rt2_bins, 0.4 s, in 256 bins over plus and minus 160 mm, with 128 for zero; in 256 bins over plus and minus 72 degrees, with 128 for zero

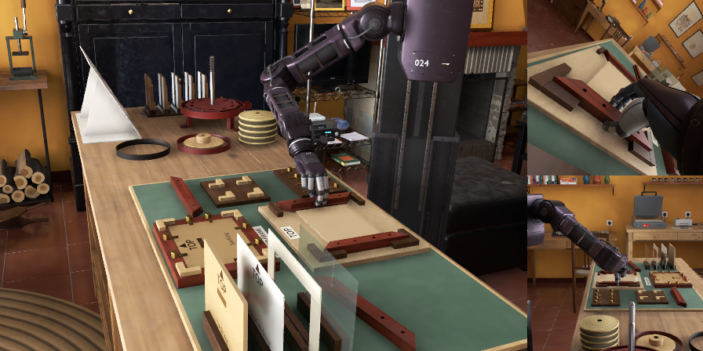R 437 -274 41, 19 10 -98, 85 47 21, 24, tips 12 20 104, 20 57 106, 5 56 105, -9 36 47, -18 35 42. Base. Camera 1688 -212 568, -93 -14 -35, -16 99 2

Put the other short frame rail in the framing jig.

0 128 128 127 128 128 128 123 128 119 128 128 135 127 128 136 128 128 127 132 129 127 131 128 128 128
